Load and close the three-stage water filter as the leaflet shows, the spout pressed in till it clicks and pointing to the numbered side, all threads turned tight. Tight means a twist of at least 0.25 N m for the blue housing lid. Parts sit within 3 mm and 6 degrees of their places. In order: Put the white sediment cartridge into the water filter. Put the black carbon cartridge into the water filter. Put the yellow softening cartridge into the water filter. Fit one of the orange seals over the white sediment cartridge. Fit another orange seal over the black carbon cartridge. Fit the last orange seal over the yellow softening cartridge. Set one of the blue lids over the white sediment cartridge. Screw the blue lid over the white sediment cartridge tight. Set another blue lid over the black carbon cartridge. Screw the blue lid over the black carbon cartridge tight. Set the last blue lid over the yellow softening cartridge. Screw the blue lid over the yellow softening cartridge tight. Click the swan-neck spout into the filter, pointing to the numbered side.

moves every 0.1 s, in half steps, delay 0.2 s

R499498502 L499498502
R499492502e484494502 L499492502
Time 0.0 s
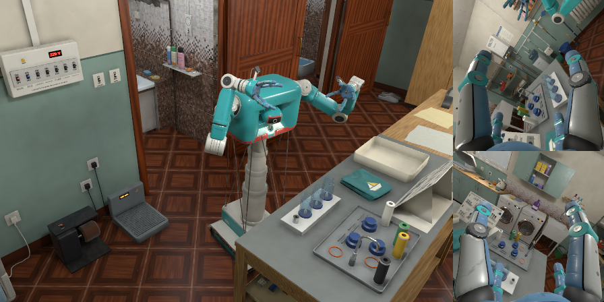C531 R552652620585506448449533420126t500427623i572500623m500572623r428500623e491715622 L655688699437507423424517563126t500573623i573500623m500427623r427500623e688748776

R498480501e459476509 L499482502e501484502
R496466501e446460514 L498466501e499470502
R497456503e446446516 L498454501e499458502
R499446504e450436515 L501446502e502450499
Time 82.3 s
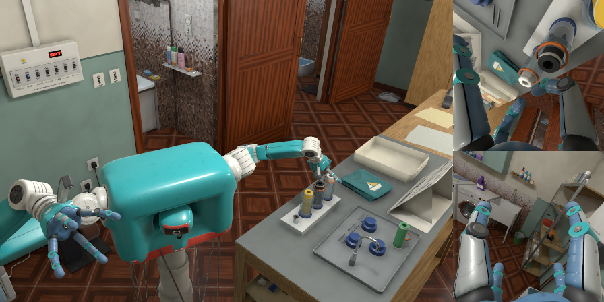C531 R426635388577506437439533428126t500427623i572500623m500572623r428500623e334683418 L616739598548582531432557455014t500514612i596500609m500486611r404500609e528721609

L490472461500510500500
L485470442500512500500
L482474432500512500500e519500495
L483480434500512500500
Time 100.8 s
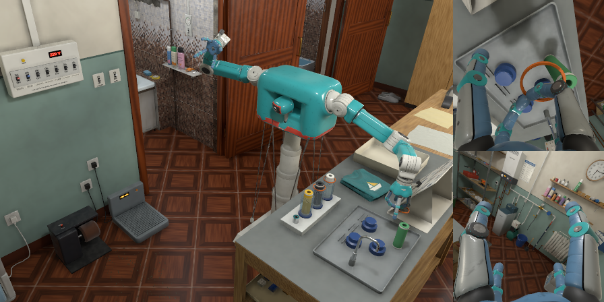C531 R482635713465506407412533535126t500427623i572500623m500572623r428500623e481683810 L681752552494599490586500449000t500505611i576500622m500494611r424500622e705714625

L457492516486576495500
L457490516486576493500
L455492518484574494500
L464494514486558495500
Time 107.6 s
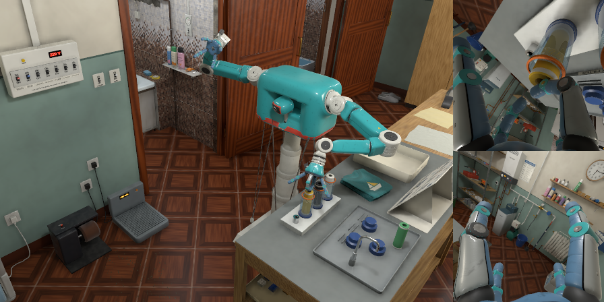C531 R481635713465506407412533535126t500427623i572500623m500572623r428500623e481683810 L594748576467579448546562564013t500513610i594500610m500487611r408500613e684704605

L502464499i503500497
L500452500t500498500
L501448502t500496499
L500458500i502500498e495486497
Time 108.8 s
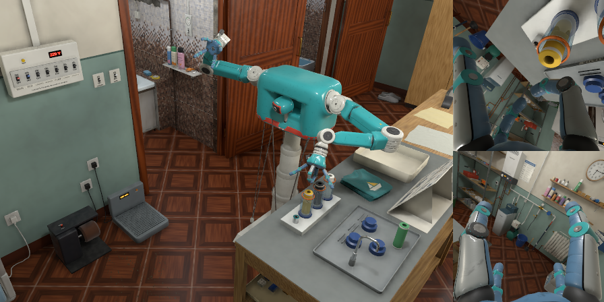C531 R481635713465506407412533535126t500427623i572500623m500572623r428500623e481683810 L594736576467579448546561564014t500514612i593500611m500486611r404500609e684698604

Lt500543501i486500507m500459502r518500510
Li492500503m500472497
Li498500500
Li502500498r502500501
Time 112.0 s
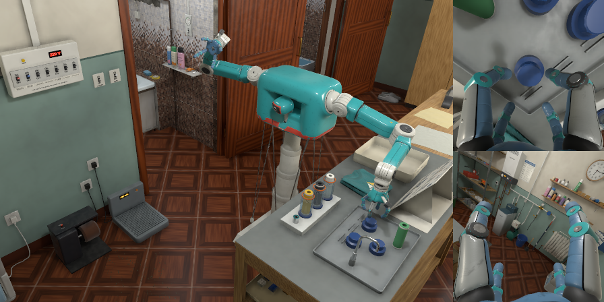C531 R482635713465506407412533535126t500427623i572500623m500572623r428500623e481683810 L667769564499600499433498426068t500541623i541500623m500460623r459500623e708705624

L501498502500500500500
hold
L498506499t500495500i495500500m500505500r505500500
L492524494
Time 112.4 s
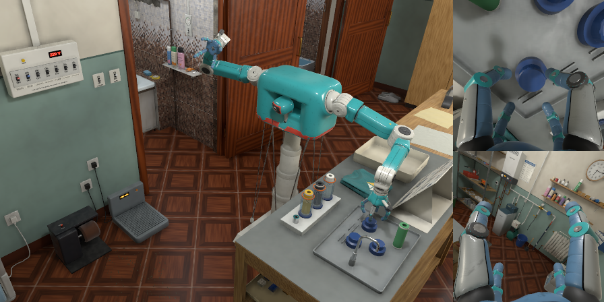C531 R481635713465506407412533535126t500427623i572500623m500572623r428500623e481683810 L668771564500600500437500422068t500541623i541500623m500460623r459500623e707707624

L490538494t500495500i495500500m500505500r505500500
L495540497502502499500t500495500i495500500m500505500r505500500
L500528500t500494500i495500500m500505500r505500500
Lt500494500i495500500m500505500r505500500
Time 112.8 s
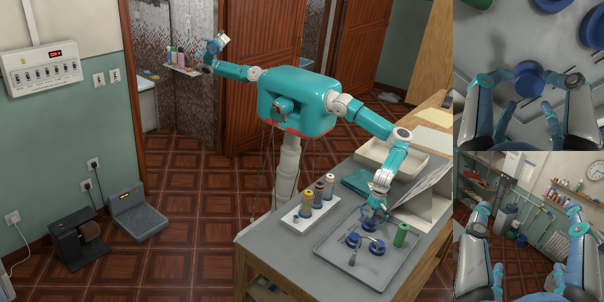C531 R481635713465506407412533535126t500427623i572500623m500572623r428500623e481683810 L667777563500600500437500422059t500536623i536500623m500464623r463500623e705710623

Lt500494500i495500500m500505500r505500500
Lt500494500i495500500m500505500r505500500
Lt500499500i495500500m500501500r505500500
Lt500495498i494500498m500506498r506500498
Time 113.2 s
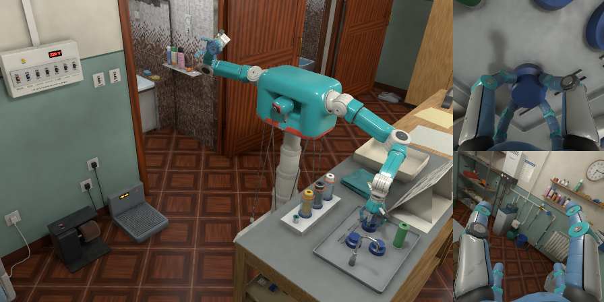C531 R482635713465506407412533535126t500427623i572500623m500572623r428500623e481683810 L666780563500600501437501423048t500530623i531500623m500469623r468500623e704712623

Lt500488495i484500494m500518494r516500494
L501486502t500481491i475500488m500527488r525500488
L499466502t500479491i472500487m500529487r528500487
L494446508500498500500t500480491i473500487m500528486r527500487e511478503
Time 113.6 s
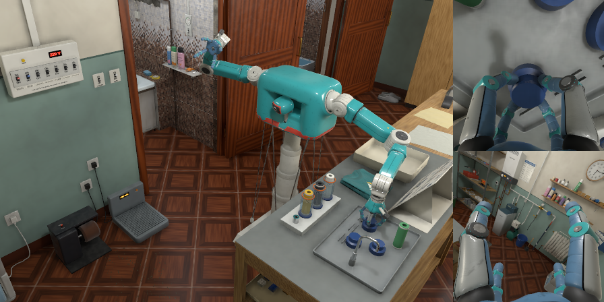C531 R482635713465506407412533535126t500427623i572500623m500572623r428500623e481683810 L667780563500600501437501423043t500527623i528500623m500471623r472500623e704712623

L489432520500496500500
L478426533m500528487
L463430549500496500500
L454436562
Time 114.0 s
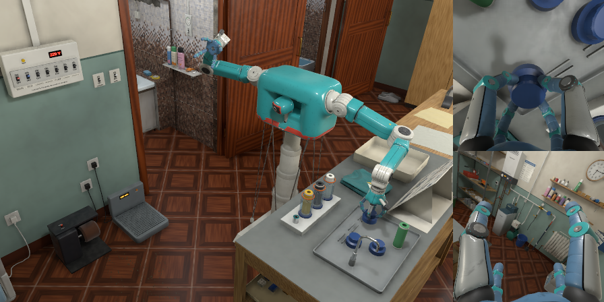C531 R482635713465506407412533535126t500427623i572500623m500572623r428500623e481683810 L664768566501600500438500422042t500527623i528500623m500471623r472500623e706707623

L451442567500496500500
L451444567500496500500
L451446567502496501500
L450446567502496501500
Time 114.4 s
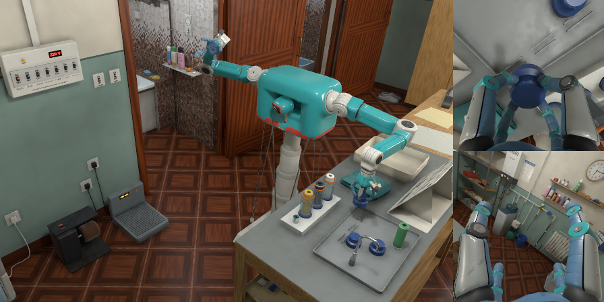C531 R481635713465506407412533535126t500427623i572500623m500572623r428500623e481683810 L654755579501600499440500420042t500527623i528500623m500471623r472500623e710700625

L450446567502496499500
L450444567500496500500
L450444569500494500500
L450448567
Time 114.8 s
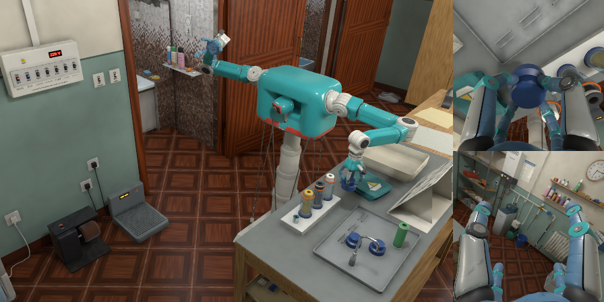C531 R482635713465506407412533535126t500427623i572500623m500572623r428500623e481683810 L644745592500600500442500418042t500527623i528500623m500471623r472500623e709695624

L450456567502496499500
L459480556
L474516536502498501500
L488530518
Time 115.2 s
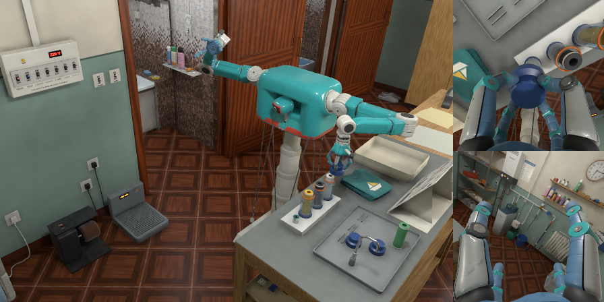C531 R481635713465506407412533535126t500427623i572500623m500572623r428500623e481683810 L632734608501600500445500416042t500527623i528500623m500471623r472500623e704686618

L495516505
L499502502
hold
hold
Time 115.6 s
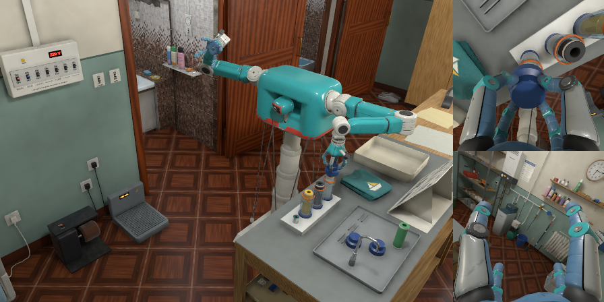C531 R482635713465506407412533535126t500427623i572500623m500572623r428500623e481683810 L629738612500600501446501416042t500527623i528500623m500471623r472500623e701683616

L499512498
L496526499
L496528499
L498526501
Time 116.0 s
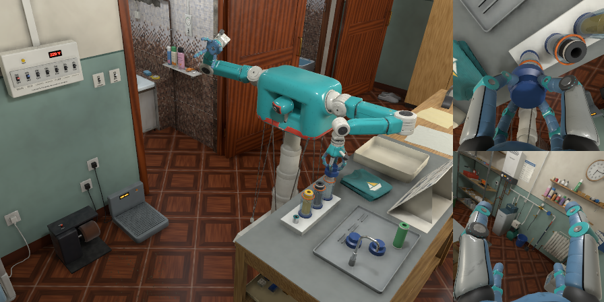C531 R482635713465506407412533535126t500427623i572500623m500572623r428500623e481683810 L629739612500600501446501416042t500527623i528500623m500471623r472500623e701683616

L500520500
L500514500498492501500
L502510501498460501500
L502506501500426500500
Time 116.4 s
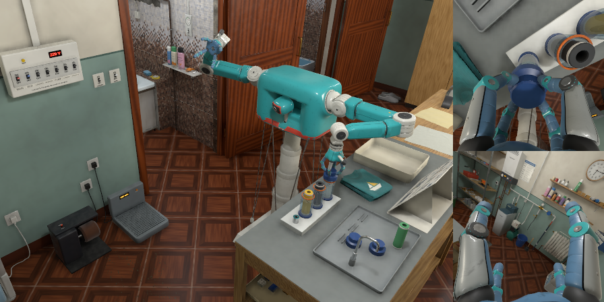C531 R482635713465506407412533535126t500427623i572500623m500572623r428500623e481683810 L628746611500600501446501416042t500527623i528500623m500471623r472500623e700685615

L501504502500410500500e500518500
L499502502499406498500
L498502501499406498500
L499500498500406500500
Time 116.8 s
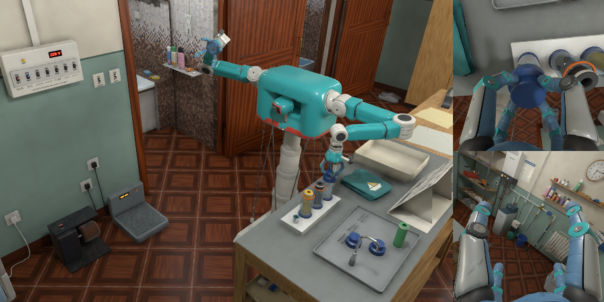C531 R482635713465506407412533535126t500427623i572500623m500572623r428500623e481683810 L628748612500600500498500400042t500527623i528500623m500471623r472500622e700687615

L501500498500406500500
L502502499500406500500
L502502501499406498500
L502502501499412498500
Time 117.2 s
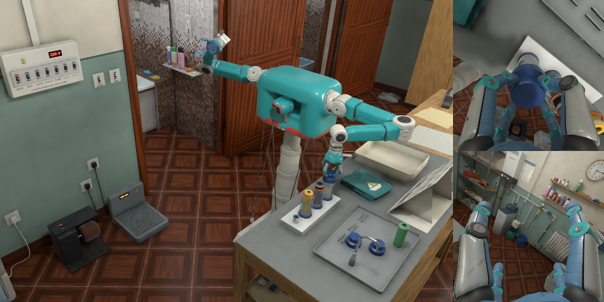C531 R482635713465506407412533535126t500427623i572500623m500572623r428500623e481683810 L628748611500600500564500423042t500527623i528500623m500471623r472500622e700689615

L501502502500446500500
L501506502
L501506502500498500500
L498506501500508500500
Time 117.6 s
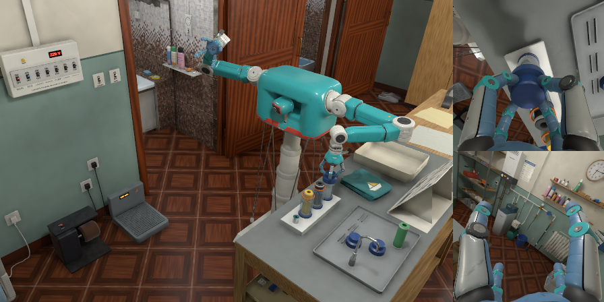C531 R481635713465506407412533535126t500427623i572500623m500572623r428500623e481683810 L628749611500600500593500464042t500527623i528500622m500471623r472500622e700691615

L498506501500548500500
L498504501501590502500
L498504501502612501500
L498504501502616499500
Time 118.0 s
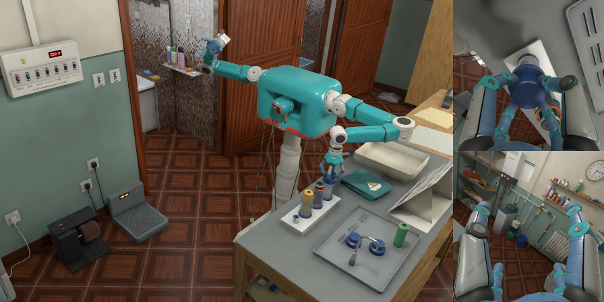C531 R482635713465506407412533535126t500427623i572500623m500572623r428500623e481683810 L629750611500600500582500443042t500527623i528500622m500472622r473500622e700691615

L498504501500618500500
L500504500501618502500
L500504500501618502500
L500504500501616502500
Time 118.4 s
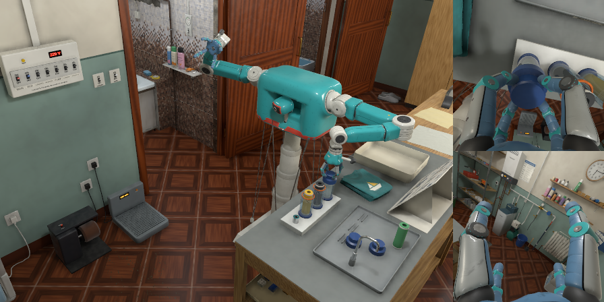C531 R482635713465506407412533535126t500427623i572500623m500572623r428500623e481683810 L628750611500600500511500401042t500527623i528500622m500471622r473500622e700689615

L500504500500616500500
L500504500500618500500
L500504500502618499500
L502504499502616501500
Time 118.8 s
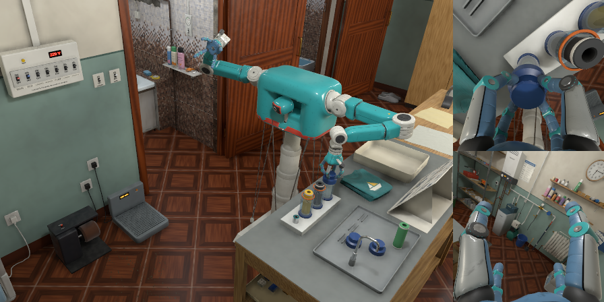C531 R482635713465506407412533535126t500427623i572500623m500572623r428500623e481683810 L628750611500600500431500427042t500527623i528500622m500471622r472500622e700686615

L502504499501616502500
L502504499501616502500
L502504499500616500500
L501504498500616500500
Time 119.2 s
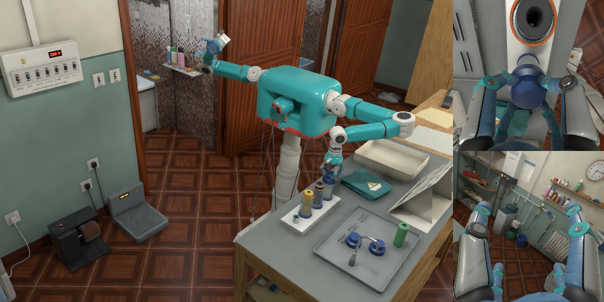C531 R481635713465506407412533535126t500427623i572500623m500572623r428500623e481683810 L628750612500600500400500495042t500527623i528500622m500471622r472500622e700684614

L501504498501618502500
L501504498502618501500
L501504498500616500500
L499504498501616502500
